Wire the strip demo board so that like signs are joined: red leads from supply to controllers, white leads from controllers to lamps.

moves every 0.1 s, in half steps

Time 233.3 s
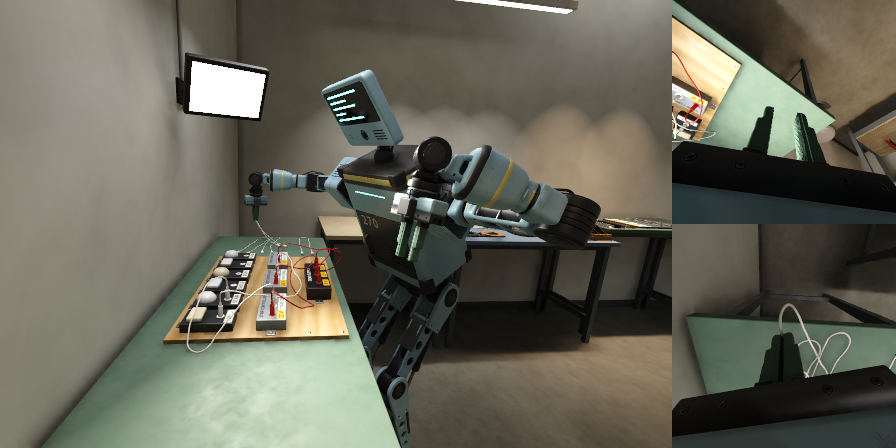C512 R398589676497600504591501541002e477538670 L540553415483598489554500416027e621528416

R489378555515508505500
R487380559517508505500
R486380558519508506500
R485378560521508507500
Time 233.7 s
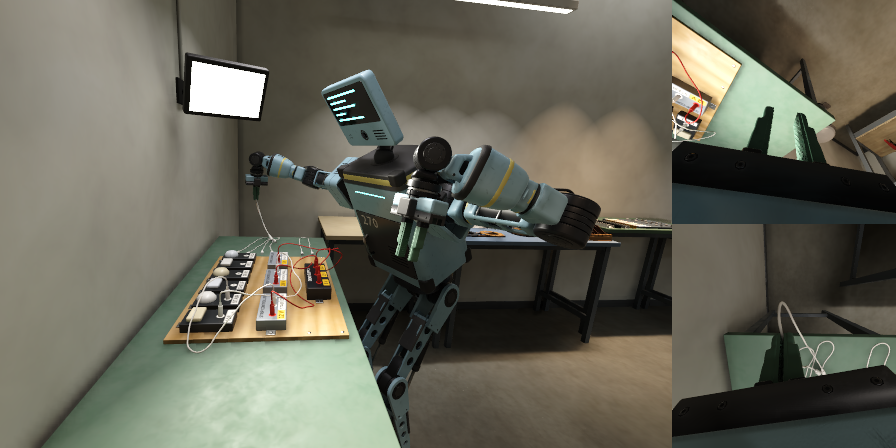C512 R396567687493599514593501536002e473532668 L540553415483598489554500416027e621528416

R486378558523510507500
R485376552525510508500
R489376541529512507500
R499392508535514509500
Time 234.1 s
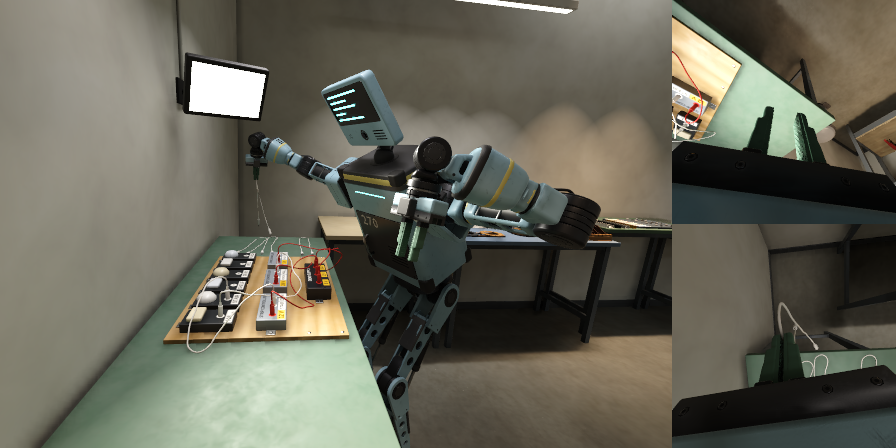C512 R393540698490594532596501528002e467519662 L540553415483598489554500416027e621528416

R511414472539516510500
R512444462531512508500
R509478471516508503500
R505498478506504500500
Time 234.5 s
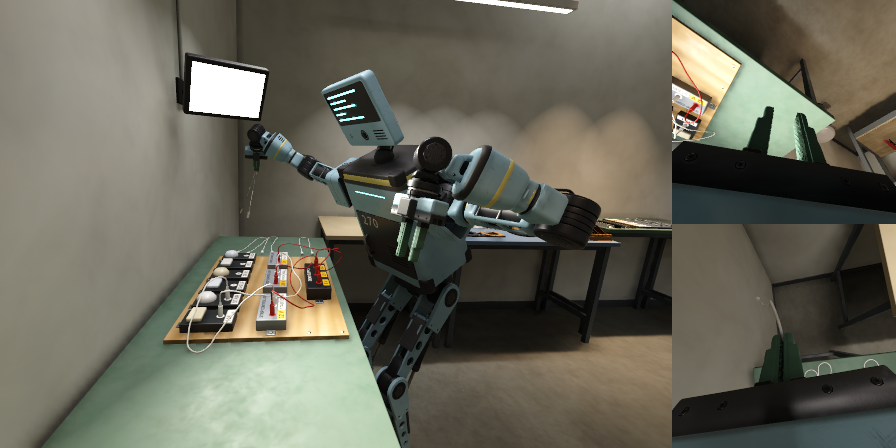C512 R395528692489585552598501520002e468520663 L540553415483598489554500416027e621528416

R504502480504502499500
R504500480504502499500
R505500478504502501500e507496504
R505500478504500501500e513490506
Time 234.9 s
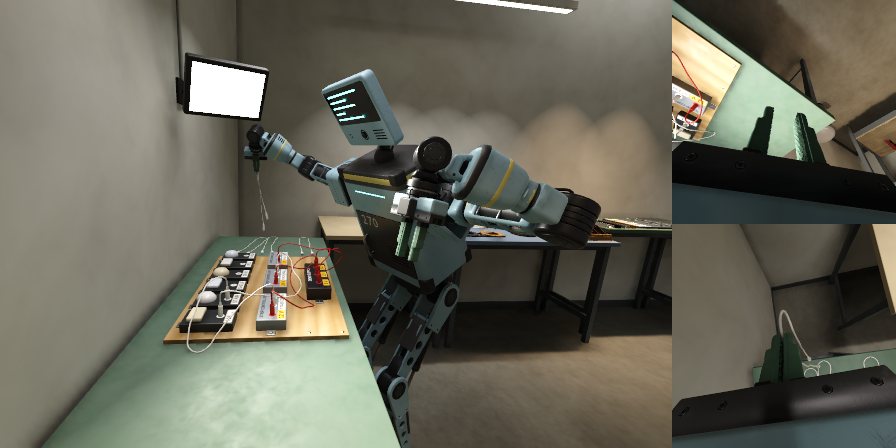C512 R396528687489583555598500519002e469520664 L540553415483598489554500416027e621528416

R506500481504500501500e514484509
R508502482504502501500e513488506
R508498482504502501500e511482506
R508506482504502499500e510486503
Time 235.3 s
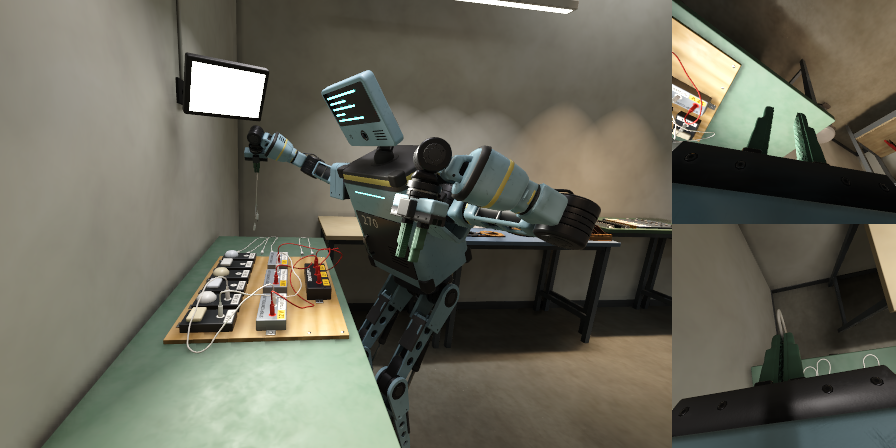C512 R398529683489581558598500518002e471518666 L540553415483598489554500416027e621528416

R506496481504502501500e508482502
R512500456508504501500e511470499
R522490419514506502500e517438493
R532478395518508502500e514410477
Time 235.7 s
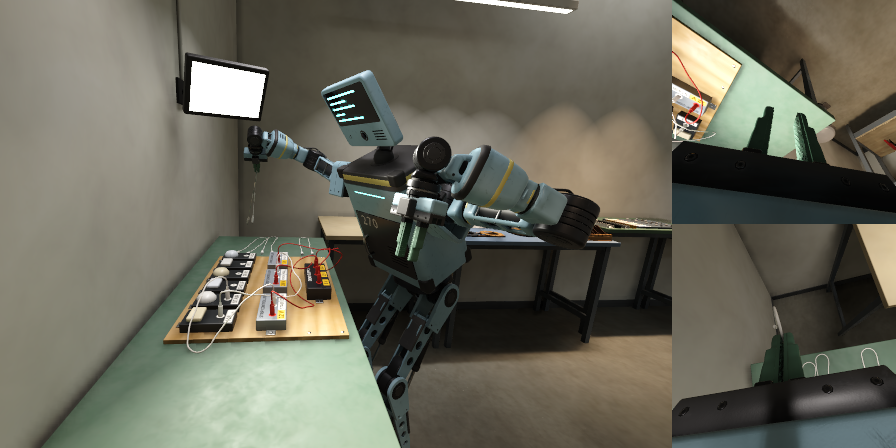C512 R401528671490576565599500514002e474510665 L540553416483598489554500416027e621528416

R535452391518508502500e510388457
R527430408516508501500e509378438
R516410442512506502500e517382428
R507402473508504501500e523396428
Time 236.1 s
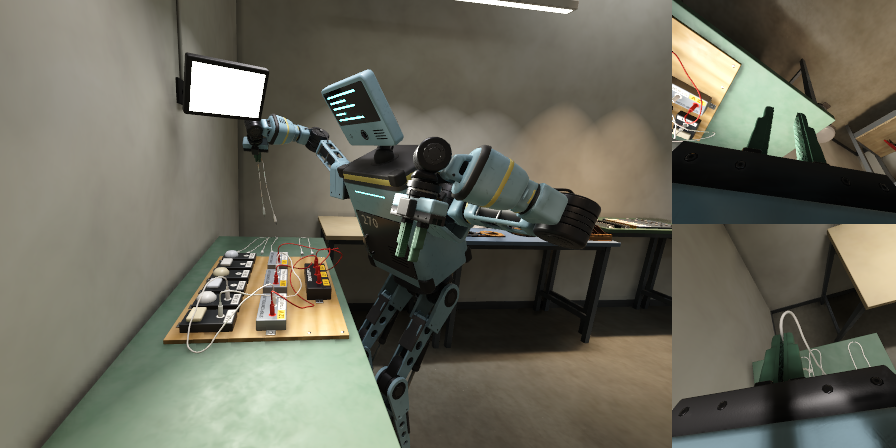C512 R406514656493568573600500509002e477486653 L540553415483598489554500416027e621528416

R502414494e523424440
R497436503504500501500e514456463
R496460507
R496478505
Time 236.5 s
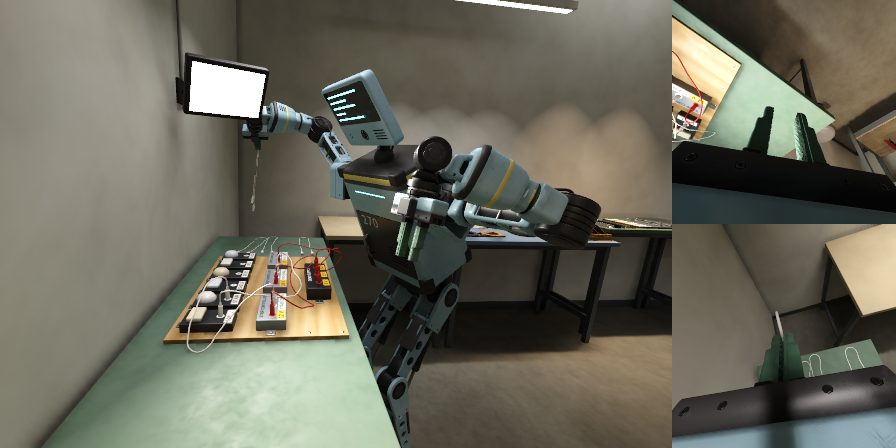C512 R406499656494566575600500508002e480475645 L540553415483598489554500416027e621528416

hold
hold
hold
hold
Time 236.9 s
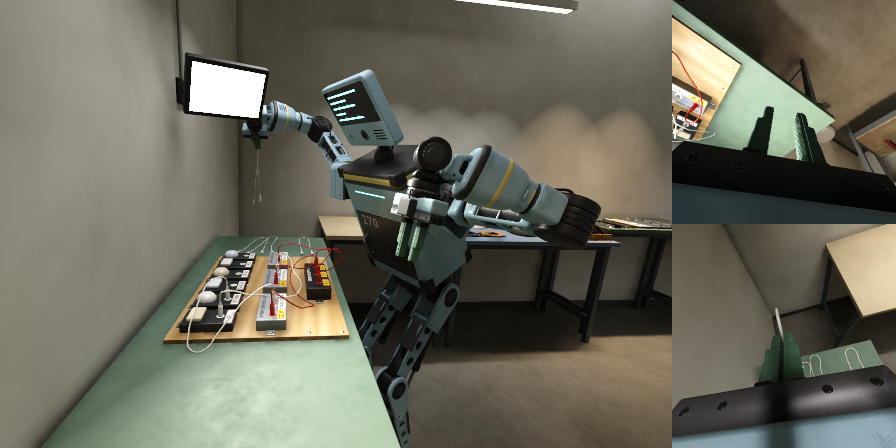C512 R406499656493566575600501508002e480474644 L540553415483598489554500416027e621528416

hold
hold
hold
hold
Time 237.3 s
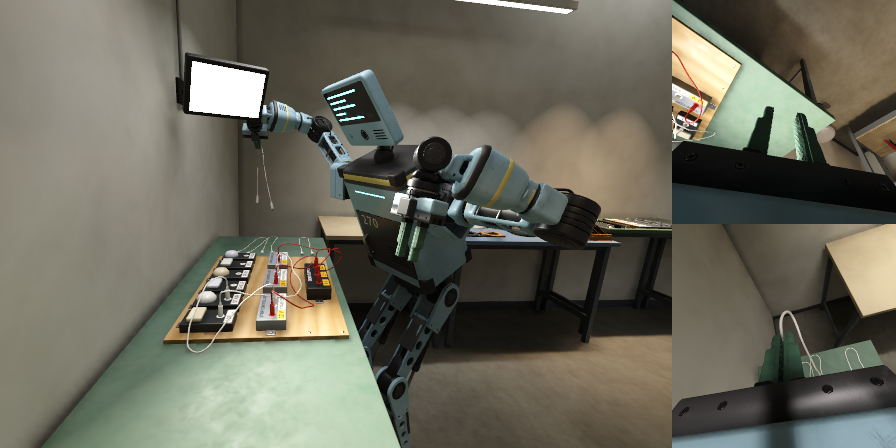C512 R406499656493566575600501508002e480474644 L540553415483598489554500416027e621528416

hold
hold
hold
hold
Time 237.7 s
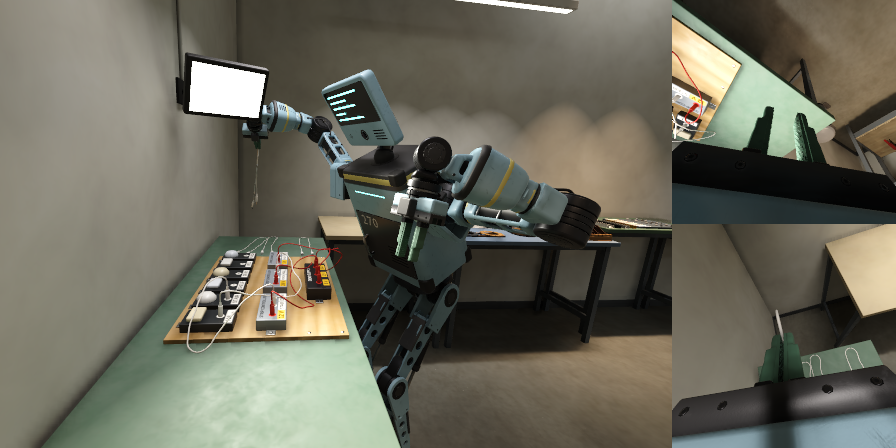C512 R406499656493566575600501508002e480474644 L540553415483598489554500416027e621528416

hold
hold
hold
hold
